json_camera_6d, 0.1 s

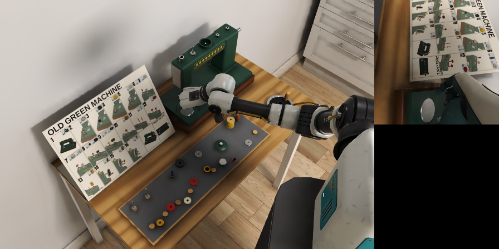R 7 -59 1454, -4 24 97, -100 5 -6, 40, tips 15 9 124, 15 85 126, 6 44 67, -10 41 59, -22 41 54. Base. Camera 1222, 0 -61 -80
{"arm": {"position": [0.007, -0.059, 1.454], "rotation": [0.066, 0.970, -0.233, -0.997, 0.054, -0.057], "gripper": 0.040, "thumb": [0.015, 0.009, 0.124], "index": [0.015, 0.085, 0.126], "middle": [0.006, 0.044, 0.067], "ring": [-0.010, 0.041, 0.059], "little": [-0.022, 0.041, 0.054]}, "base": [0.000, 0.000, 0.000]}

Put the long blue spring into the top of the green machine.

{"arm": {"position": [0.010, -0.032, 1.413], "rotation": [0.034, 0.947, -0.319, -0.999, 0.022, -0.039], "gripper": 0.040, "thumb": [0.015, 0.009, 0.124], "index": [0.015, 0.085, 0.126], "middle": [0.006, 0.044, 0.073], "ring": [-0.010, 0.041, 0.064], "little": [-0.021, 0.039, 0.058]}, "base": [0.000, 0.000, 0.000]}
